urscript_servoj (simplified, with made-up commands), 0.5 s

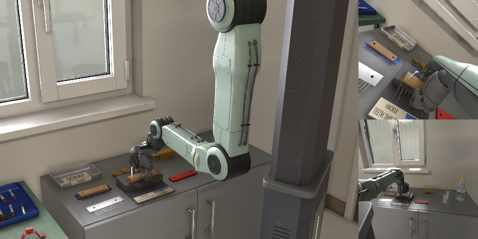R joints 29 -7 99 1 -56 -2, 485 -197 844, -2 1 -100, 89 -45 -2, 13, tips 22 33 129, 23 78 131, 8 52 80, -13 50 71. Torso joints 795. Base. Camera -319 1050 1653, 43 -83 -36, -88 -47 2
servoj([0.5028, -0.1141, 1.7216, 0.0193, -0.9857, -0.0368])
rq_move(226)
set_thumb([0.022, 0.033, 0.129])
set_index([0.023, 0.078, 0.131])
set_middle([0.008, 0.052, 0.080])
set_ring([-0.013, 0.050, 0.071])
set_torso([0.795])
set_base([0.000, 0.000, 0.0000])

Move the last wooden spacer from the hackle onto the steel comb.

servoj([0.5027, -0.1169, 1.7542, 0.0185, -1.0148, -0.0359])
rq_move(255)
set_thumb([0.023, 0.045, 0.124])
set_index([0.025, 0.066, 0.126])
set_middle([0.008, 0.054, 0.076])
set_ring([-0.013, 0.052, 0.067])
set_base([0.000, 0.000, 0.0005])
